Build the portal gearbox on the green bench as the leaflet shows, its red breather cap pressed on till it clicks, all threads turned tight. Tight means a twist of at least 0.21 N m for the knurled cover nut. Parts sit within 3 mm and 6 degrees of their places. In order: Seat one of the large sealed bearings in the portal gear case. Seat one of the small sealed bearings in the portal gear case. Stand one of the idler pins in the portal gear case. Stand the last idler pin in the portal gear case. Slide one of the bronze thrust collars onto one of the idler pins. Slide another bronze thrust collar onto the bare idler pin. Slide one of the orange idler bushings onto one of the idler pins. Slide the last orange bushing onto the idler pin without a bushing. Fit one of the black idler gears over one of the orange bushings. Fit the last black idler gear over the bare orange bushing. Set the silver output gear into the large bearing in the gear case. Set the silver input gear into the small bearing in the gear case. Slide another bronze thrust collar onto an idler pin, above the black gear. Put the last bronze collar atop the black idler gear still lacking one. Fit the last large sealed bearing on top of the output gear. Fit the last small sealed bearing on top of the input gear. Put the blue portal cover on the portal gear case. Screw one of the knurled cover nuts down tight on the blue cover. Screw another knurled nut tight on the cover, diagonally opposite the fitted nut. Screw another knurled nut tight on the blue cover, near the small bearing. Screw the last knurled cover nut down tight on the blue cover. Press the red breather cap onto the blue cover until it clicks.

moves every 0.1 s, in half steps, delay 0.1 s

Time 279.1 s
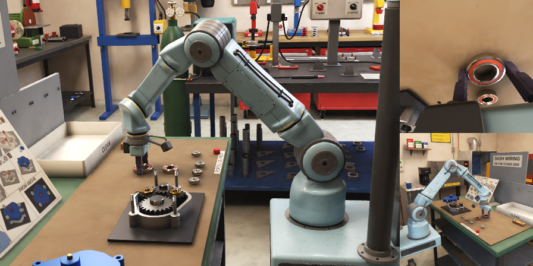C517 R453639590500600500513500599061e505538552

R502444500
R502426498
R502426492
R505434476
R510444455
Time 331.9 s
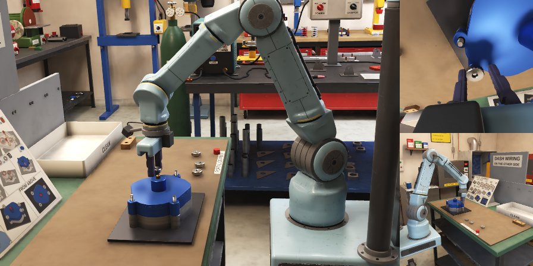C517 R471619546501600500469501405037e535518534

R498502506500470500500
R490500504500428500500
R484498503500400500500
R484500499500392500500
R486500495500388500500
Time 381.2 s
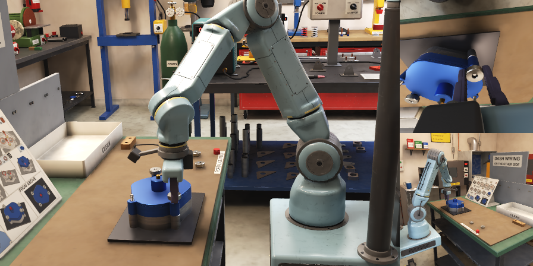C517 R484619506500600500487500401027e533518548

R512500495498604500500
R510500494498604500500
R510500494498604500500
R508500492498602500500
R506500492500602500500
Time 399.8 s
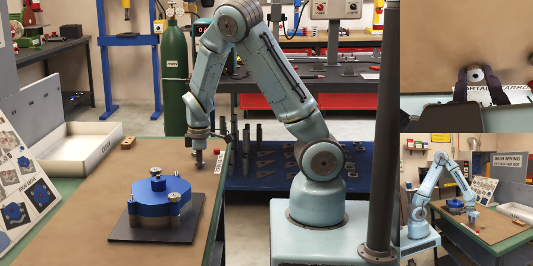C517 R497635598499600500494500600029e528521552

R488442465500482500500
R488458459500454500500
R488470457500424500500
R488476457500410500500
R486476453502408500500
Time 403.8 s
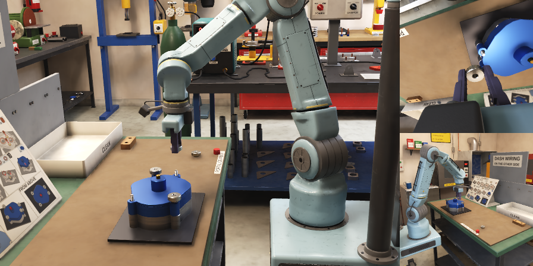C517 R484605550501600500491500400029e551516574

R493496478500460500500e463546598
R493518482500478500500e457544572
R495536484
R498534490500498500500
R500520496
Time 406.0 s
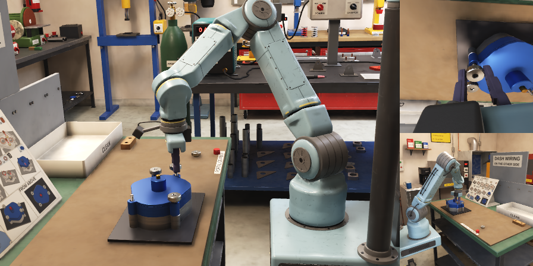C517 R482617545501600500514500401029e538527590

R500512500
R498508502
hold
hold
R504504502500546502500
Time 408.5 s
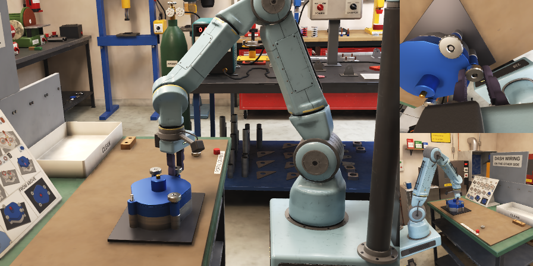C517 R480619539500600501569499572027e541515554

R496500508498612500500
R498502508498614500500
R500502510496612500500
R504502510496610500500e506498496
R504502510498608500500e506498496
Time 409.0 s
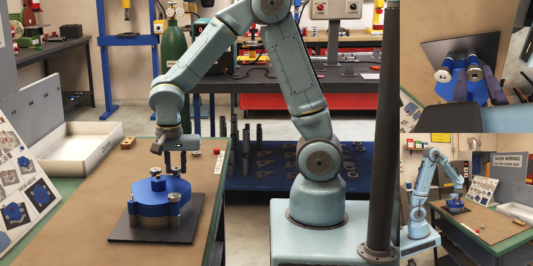C517 R479619542500600500597500475027e541515551

R508502508498606500500e508498492
R508502508498608500500e508496490
R510502506498610500500e510496490
R512502505498608500500
R510502502498582500500
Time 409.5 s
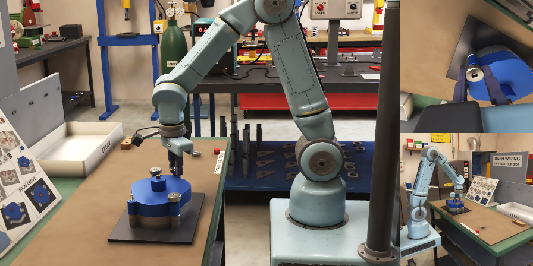C517 R482619545500600500530500405027e544514548

R506500500500544500500
R504500500500524500500
R504500500498520500500
R504500498500520500500
R504500498500520500500
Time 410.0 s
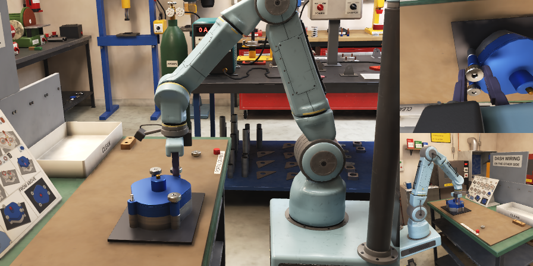C517 R483619545500600500500500400027e544514547

R502500498498518500500e501500486
R504502500500518500500
R504502500500520500500
R504502500498520500500
R504502500500518500500
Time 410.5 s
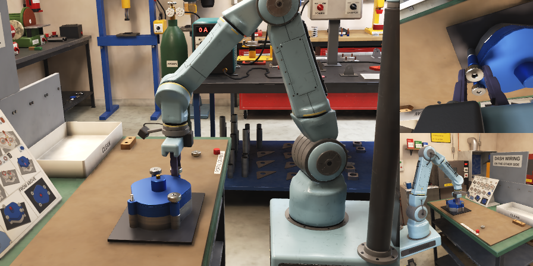C517 R483619545500600500481500402027e545514541

R504502500500518500500
hold
hold
hold
R500500500500500500500
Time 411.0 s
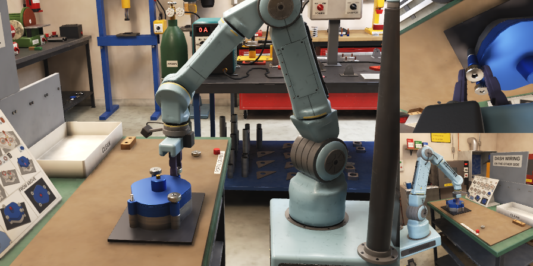C517 R484619545499600500473500404027e545514536

hold
hold
hold
R500500500500500500510
hold
hold
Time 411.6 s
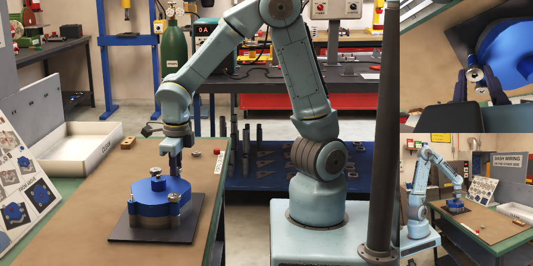C517 R484619545499600500472500404037e545514536

hold
R500500500
R502500504
R502502504500484500500
R494502504500444500500
R486500503500410500500
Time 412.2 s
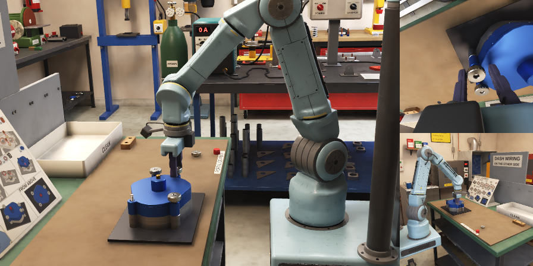C517 R483619545499600500492500400037e545514537

R484500499500398500500
R486500495502396500500
R486500493502394500500
R487500489500392500500
R491500486500390500500
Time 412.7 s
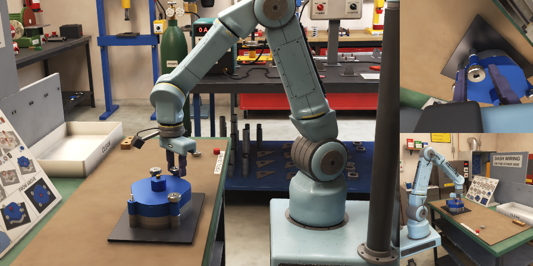C517 R479619544500600499579500439037e542515540

R493500484502390500500
R497500484502390500500
R501500482502386500500
R503500484500386500500
R507500484500388498500
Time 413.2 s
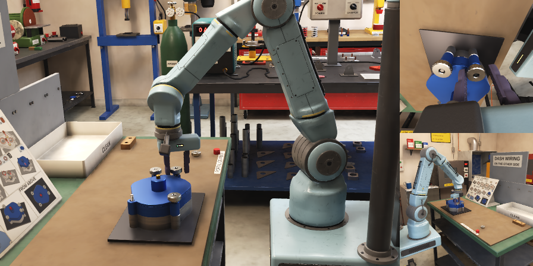C517 R479619539500600500592500539037e541515542

R509500488502388500500
R514500489502392500500
R516500491500394500500
R514500495500398500500
R516500499502398500500
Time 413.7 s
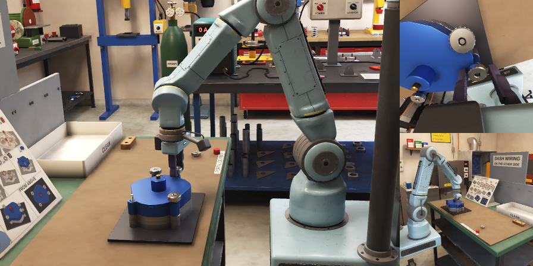C517 R482619537500600500513500599037e544514545

R516500501502398500500
R514498505500396500500
R512500507500400500500
R512502509500400500500
R511500512500400500500
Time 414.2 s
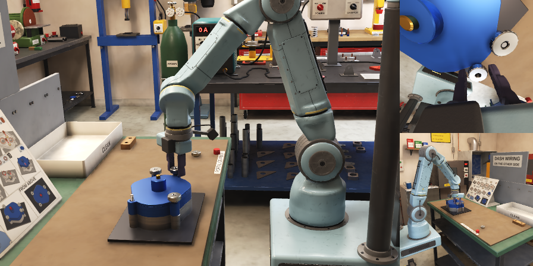C517 R486619538500600500426500567037e546514548

R507498514502402500500
R505500514502404500500
R503500514500402500500
R501500516500404500500
R497500516500402500500
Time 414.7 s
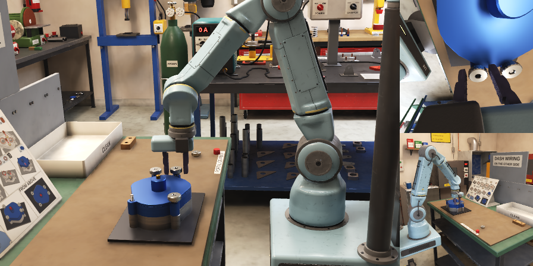C517 R487619542500600500402500481037e548513551

R493500514500402500500
R491500512500402500500
R490500508500398500500
R486500505500400500500
R488500503500426500500
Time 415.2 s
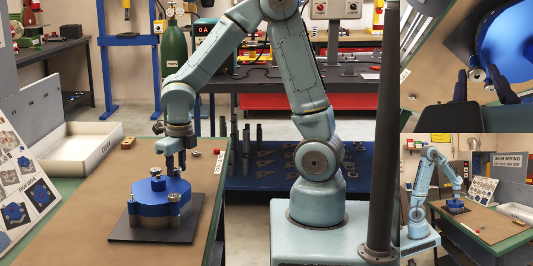C517 R485619545500600500459500409037e546514555

R494500498500468500463
hold
hold
hold
hold
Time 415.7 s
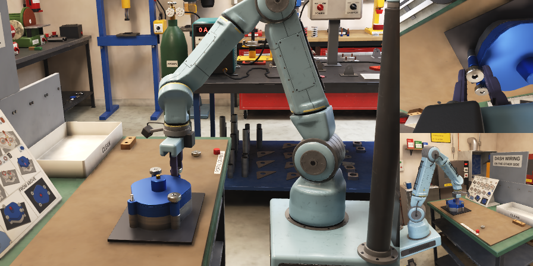C517 R484619544500600500473500404027e545514556

R502500498500528500500
R506500496500570500500
R508502494500594500500
R508502492500600500500
R508502492500600500500
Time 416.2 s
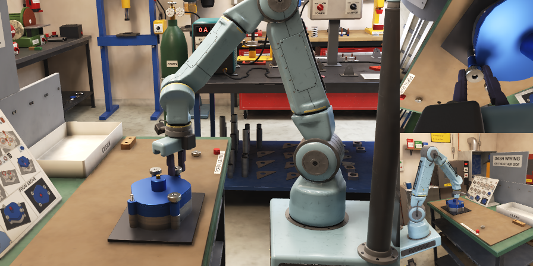C517 R486619543500600500422500438027e546514553

R506502490498600500500
R504500490498598500500
R502500490500598500500
R500500490500598500500
R500500490498598500500
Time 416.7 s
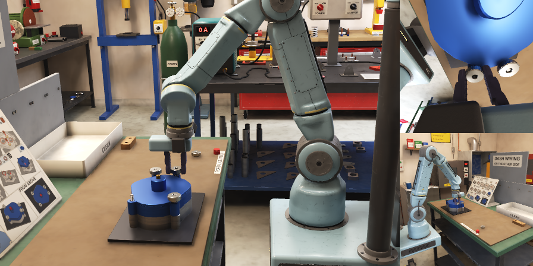C517 R486619540500600500404500526027e546514549

R498500492498598500500
R498500492500598500500
R496500494500602500500
R494500494498604500500
R494500496498604498500
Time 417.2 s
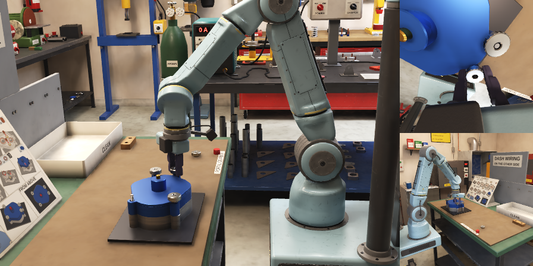C517 R483619538499600500464499593027e545514546

R494500498498604498500
R494502500498606498500
R494502502498608498500
R496502502498606498500
R496502504498606498500
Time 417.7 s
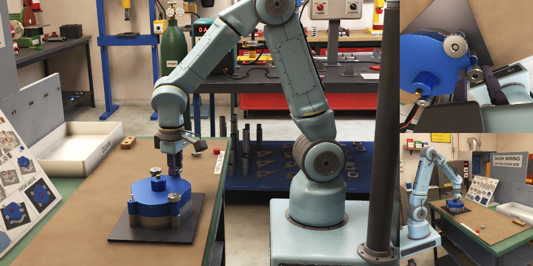C517 R480619539500600501559499581027e543515543

R498502506498608498500
R500502506496610500500
R500502508496612500500
R502502508498610500500
R504502508498608500500
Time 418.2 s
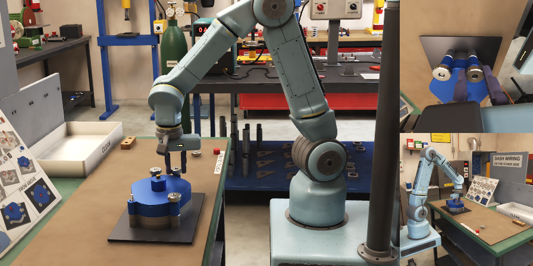C517 R479619542500600501599500489027e542515541

R506502506498606500500
R508502506498608500500
R510502504498606500500
R510502502498608500500
R510502502498606500500
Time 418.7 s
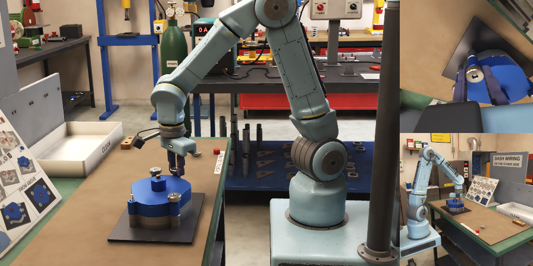C517 R482619545500600501544500410027e543515538

R512502499498608502500
R510502498498602502500
R508502496498572500500
R502502498498530500500
hold
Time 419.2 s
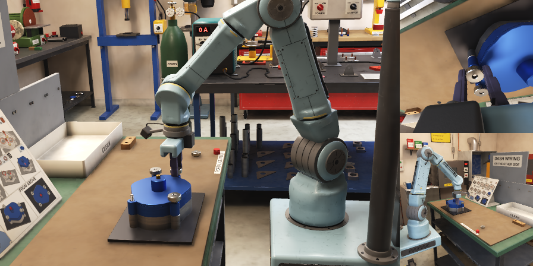C517 R484619545500600500473500404027e545515535

hold
R498502498500500500510
hold
hold
R500500498
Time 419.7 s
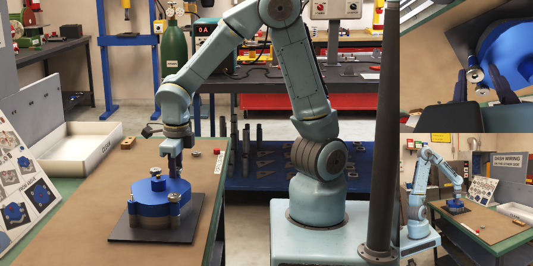C517 R484619545500600500472500404037e545515535

R500500500
R502500502
R500500506498486500500
R494500506500448500500
R486500503500412500500
R484500499500396500500
R484500497500394500500
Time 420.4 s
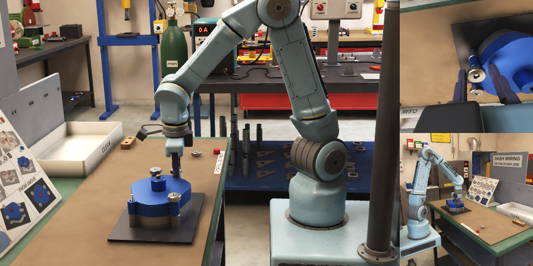C517 R482619545500600500518500402037e543515537

R486500493500392500500
R487500489500394500500
R491500486500394500500
R493500484502390500500
R495500484502388502500
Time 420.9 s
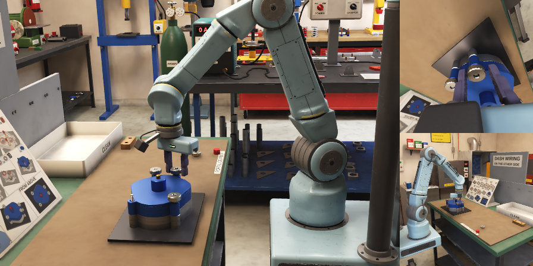C517 R479619543501600500594499465037e541515540

R499500484500390500500
R505500484500388500500
R507500484500390500500
R509500486502390500500
R512500489502390500500
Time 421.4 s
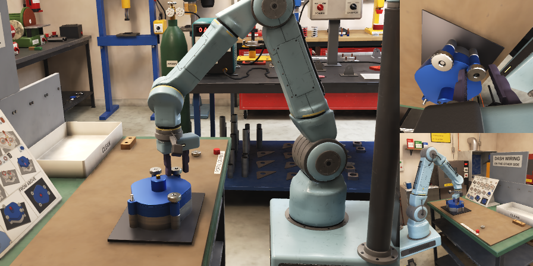C517 R480619538500600500577500564037e542515543

R516500491500392500500
R516500495500394500500
R514500497502398500500
R514500501502398500500
R516500505500396500500
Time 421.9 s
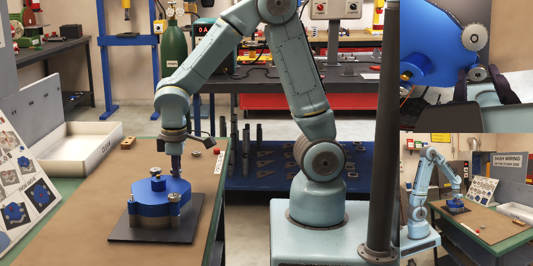C517 R484620537500600500487500599037e544514546

R514500507500398500500
R512500509500402500500
R510500510500402500500
R507500512502402500500
R505500514502400500500
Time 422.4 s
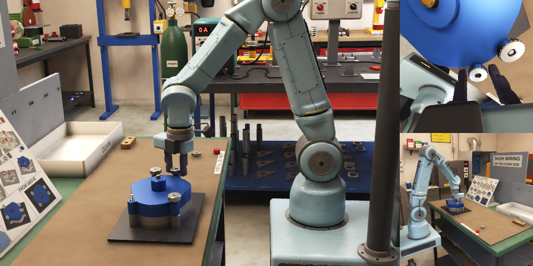C517 R487620539500600500411500546037e547513549

R503500516500402500500
R501500516500402500500
R497500514500402500500
R493500514500402500500
R491500514500402500500
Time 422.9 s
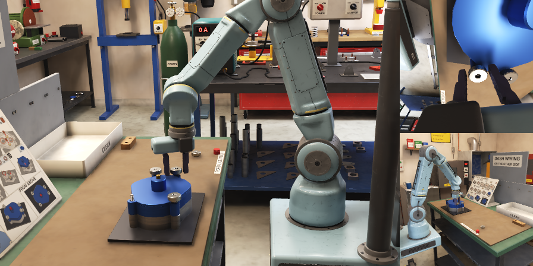C517 R487620543500600500410500456037e547514552

R490500510500400500500
R488500507500398500500
R488500501500420500500
R492500496500462500500
R498500496500492500463
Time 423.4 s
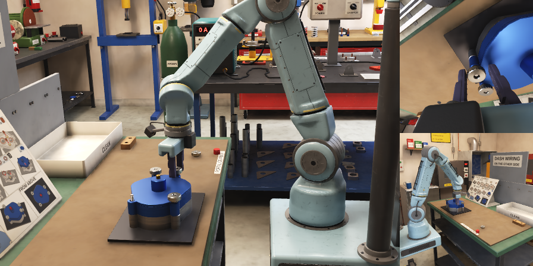C517 R484619545500600500472500404037e545514556

hold
hold
hold
hold
hold
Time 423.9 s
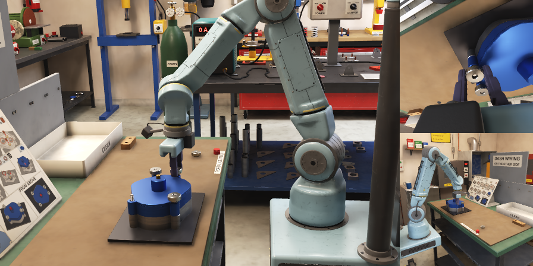C517 R484619545500600500472500404027e545514556

R502500498500524500500
R506500496500564500500
R510500494500592500500
R508500492500598500500
R508500492498598500500
